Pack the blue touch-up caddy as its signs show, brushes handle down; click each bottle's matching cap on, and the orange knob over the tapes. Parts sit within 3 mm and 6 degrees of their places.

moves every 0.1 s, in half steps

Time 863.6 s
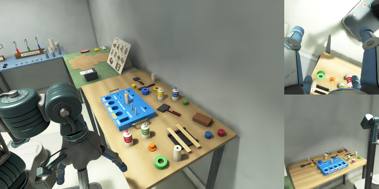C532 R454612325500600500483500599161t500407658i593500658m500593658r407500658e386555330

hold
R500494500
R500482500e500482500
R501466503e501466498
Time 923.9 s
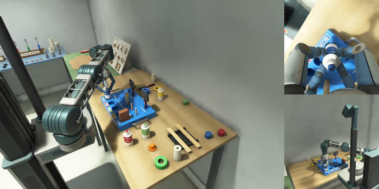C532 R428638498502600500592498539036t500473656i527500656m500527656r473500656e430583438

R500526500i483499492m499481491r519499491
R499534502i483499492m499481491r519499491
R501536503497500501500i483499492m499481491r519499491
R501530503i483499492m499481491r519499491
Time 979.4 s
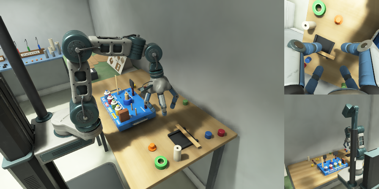C532 R515617408512599489495512599068t500456657i543500658m500543658r456500657e440536396

R497514390509534510500
R491520389509532508500
R487532394510532507500
R482548401510530507500
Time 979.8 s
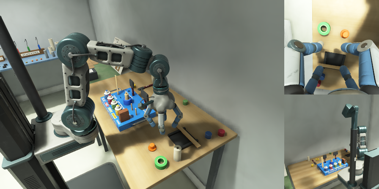C532 R513622385504600494518505598068t500456657i543500658m500543658r456500657e442537388

R480566415509526504500
R482582431506522502500
R484592452504516502500
R490596467504510502500
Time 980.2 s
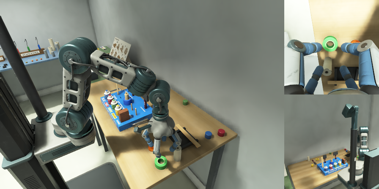C532 R509641369500600500535500594068t500456657i543500658m500543658r456500657e447539380

R494586482503506499500
R497568492
R498536499
hold
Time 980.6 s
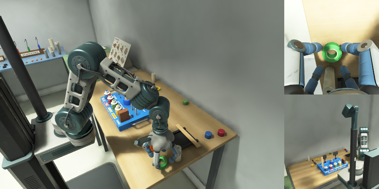C532 R509653368500600501537499593068t500456657i543500658m500543658r456500657e454542378

hold
hold
R499522502499500502500
R497542501
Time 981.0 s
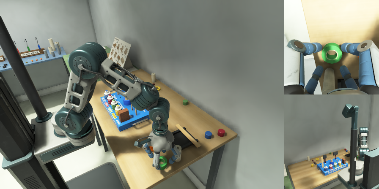C532 R508656368500600500537500593068t500456657i543500658m500543658r456500657e455543378

R497542501
R498530499
R498516499
hold
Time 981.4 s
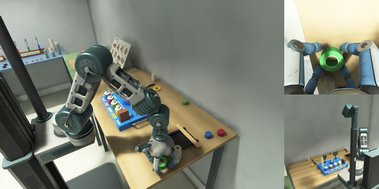C532 R508662368499600500537500593068t500456657i543500658m500543658r456500657e459545377

hold
Rt500506500i494500500m500494500r506500500
Rt500512500i489500500m500488500r512500500
Rt500503500i498500500m500498500r501500500
Rt500505499i491500498m500492498r508500498
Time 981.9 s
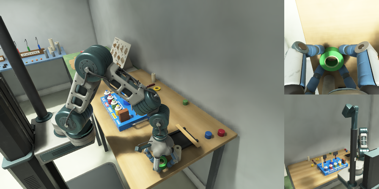C532 R508662368500600500537500593055t500463657i537500658m500537658r463500657e459545377

Rt500509497i484500495m500484495r516500495
Rt500516495i475500491m500475491r525500491
R500498500t500514495i477500491
R502486501
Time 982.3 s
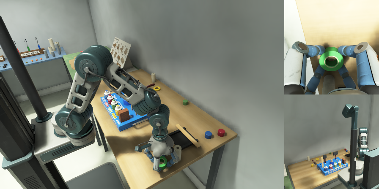C532 R508661368499600500537500593049t500466657i533500657m500534657r466500657e458545377

R502474501
R500462500
R499456502
R499470502
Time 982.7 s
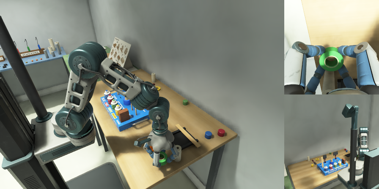C532 R508653368500600500537500593049t500466657i533500657m500534657r466500657e454543378

R500488500
hold
hold
R492478518
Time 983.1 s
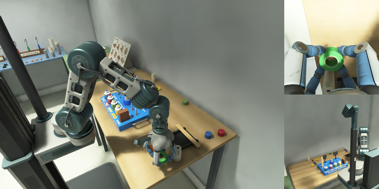C532 R508652368499600500537500593049t500466657i533500657m500534657r466500657e453542378

R485458539500498500500
R474452565498494499500
R467460582500492500500e449480528
R464468593499492502500e451484527
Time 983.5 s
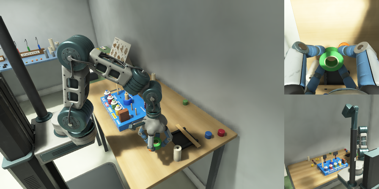C532 R503643383500600499533500595049t500466657i533500657m500534657r466500657e444538384

R462474595501492503500
R462478599502490501500
R463480597502492501500
R461480596500492500500
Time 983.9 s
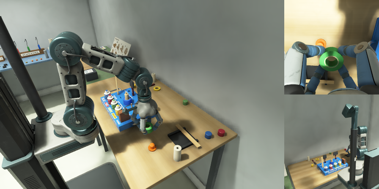C532 R494638403500600499527501596049t500466657i533500657m500534657r466500657e435535389

R461480596499492502500
R463480597501490503500
R463482597502490501500
R461482596502492501500
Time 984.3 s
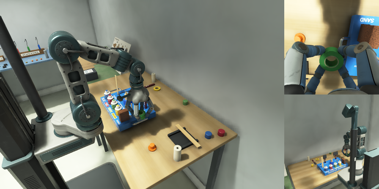C532 R486634424500600499520501598049t500466657i533500657m500534657r466500657e430535393

R460480598502492501500
R463480597502490501500
R463482597501490503500
R463482597501492503500
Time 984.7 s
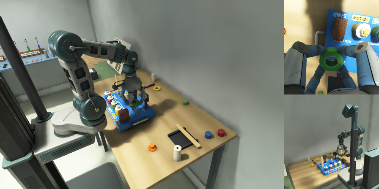C532 R478630445500600500514501599049t500466657i533500657m500534657r466500657e431535398

R463482597500492500500
R461482596500492500500
R463484597502492501500
R464492595502490501500
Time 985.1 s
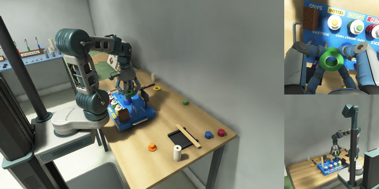C532 R470627463500600499509501600049t500466657i533500657m500534657r466500657e434535407

R467500588500492500500
R474512565500494500500
R485522541502496501500
R493516517
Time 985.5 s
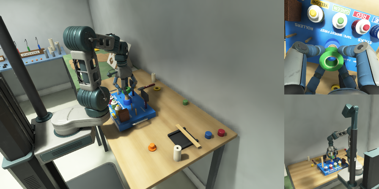C532 R464630478500600499504501600049t500466657i533500657m500534657r466500657e437535418

R498506504
hold
hold
R499506497
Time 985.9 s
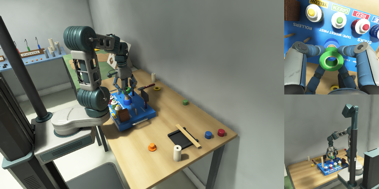C532 R464630478500600500504500600049t500466657i533500657m500534657r466500657e437535418

R499510497
R499516497
R500520500
R500532500
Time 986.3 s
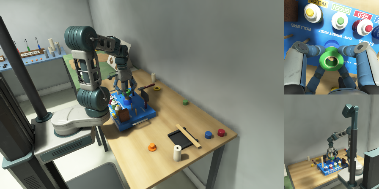C532 R464633478500600500504500600049t500466657i533500657m500534657r466500657e438535419

R500542500
R500544500
R500536500
R500520500
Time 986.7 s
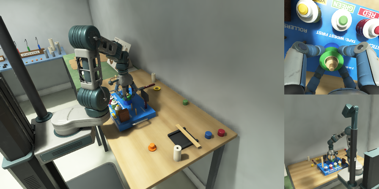C532 R464642478500600500504500600049t500466657i533500657m500534657r466500657e440536424

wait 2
Rt500510497i483500494m500483494r517500494
Rt500503499i494500498m500494498r506500498
Rt500499500i501500500m500501500r499500500
Rt500497500i503500500m500503500r497500500
Rt500495500i505500500m500505500r495500500
Rt500494500i507500500m500506500r494500500
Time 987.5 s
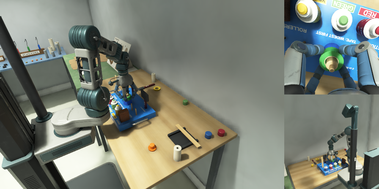C532 R464643478500600500504500600056t500463657i537500657m500537657r462500657e440536424

hold
Ri503500500
R500496500
R500472500
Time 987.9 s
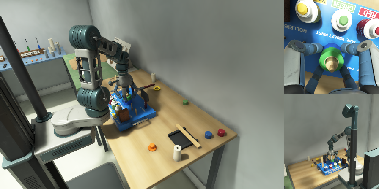C532 R464643478500600500504500600065t500458657i542500657m500542657r458500657e440536424

R501444503t500505500i495500500m500495500r505500500
R505418509503502499500t500500501i498500500m500499500r501500500
R511408520t500504499i492500498m500492498r507500498
R519412537503504499500t500504500i496500500m500496500r504500500
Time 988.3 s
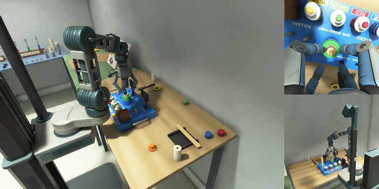C532 R465627479500600501505499600059t500460657i538500657m500538657r461500657e437535418

R528424556503506497500i496500501r503500501
R538448573504508495500t500503501i498500501m500498501r502500501
R546472585507510494500t500504501i497500501m500497501r503500501
R550496591507510494500t500501500i497500500m500498500r502500500
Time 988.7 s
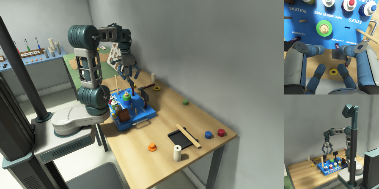C532 R473615494503600505511495599050t500466658i534500658m500534657r465500657e439535427

R550510591507510494500t500507498i489500497m500490497r510500497e533516575
R548520590509510493500t500503499i496500499m500496499r503500499
R548524590511510494500t500507498i492500497m500491497r509500497
R548526590509510493500t500498501i505500501m500504501r497500501
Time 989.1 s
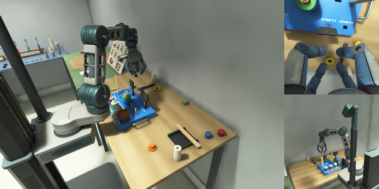C532 R483618513507599510518489598038t500471656i527500656m500528656r471500656e446539444

R550526591509512493500r497500502
R550526591511512494500m500505502
R550526591511510494500
R548526590509510495500m500501501
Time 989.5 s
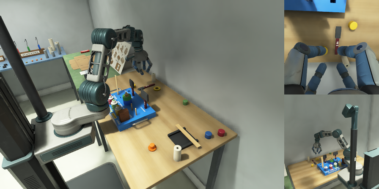C532 R494623532511598515525482595044t500468657i532500657m500532657r468500657e452547460

R548526590509510495500
R548528590511510494500
R549532588511510494500
R546536585511510496500
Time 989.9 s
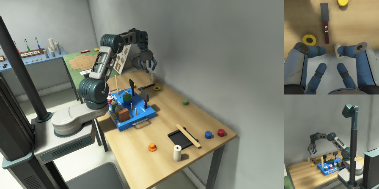C532 R503628549515597519531477592045t500468657i532500657m500532658r468500658e457559476

R542540579511508496500
R532542562509506495500
R522540540506504496500
R511526520
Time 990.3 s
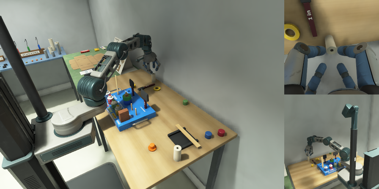C532 R511637564518595524535471589045t500468657i532500657m500532658r468500658e460572488

hold
hold
hold
R498520504500502500500
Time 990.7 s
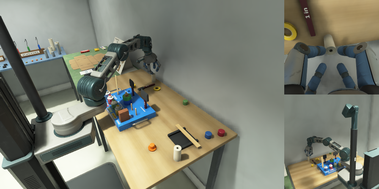C532 R511638565519595525535470589045t500468657i532500657m500532658r468500658e460573488

R499540506
R498550506
R500548500
R501536498
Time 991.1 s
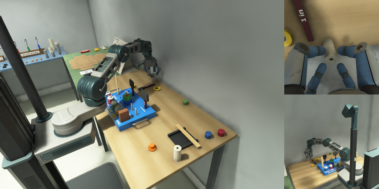C532 R511648565519595524536470588045t500468657i532500657m500532658r468500658e460576489

R500526500
R500514500
R500504500
hold
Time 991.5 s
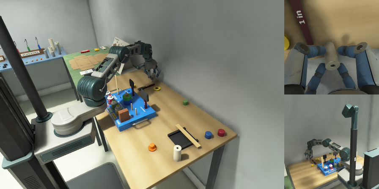C532 R511651565519595524536470588045t500468657i532500657m500532658r468500658e461577490

Rt500506500i495500500m500494500r506500500
Rt500512500i489500500m500488500r512500500
Ri489500500
Rt500505500i496500500m500494500r506500500
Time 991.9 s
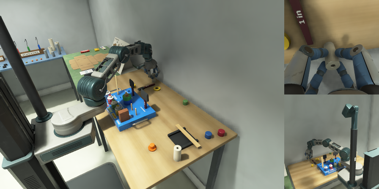C532 R511651565519595524536470588031t500476659i524500658m500526659r476500659e461577490

Rr503500499
Rt500507497i493500497m500489495r510500495
Rt500511494i486500493m500482491r517500491
Rt500511495i487500494m500484492r515500493
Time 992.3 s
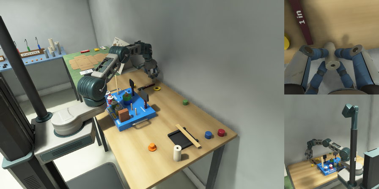C532 R511651565519595524536470588029t500477658i523500657m500524658r477500658e461577490

R500498500
R500488500t500510496i489500495
R500474500
R500460500
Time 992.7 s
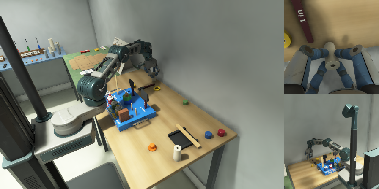C532 R511649565519595524536470588028t500477658i523500657m500524658r477500658e460576489

R500456500
R500470500t500511495i487500494m500484493r515500493
R501488498
hold
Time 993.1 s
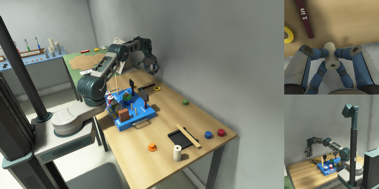C532 R511642565519595524536470588028t500477658i523500657m500524658r477500658e460574489

Rr516500493
R499498497
R493490475t500512495i486500494m500483492r517500492e501474472
R485478448
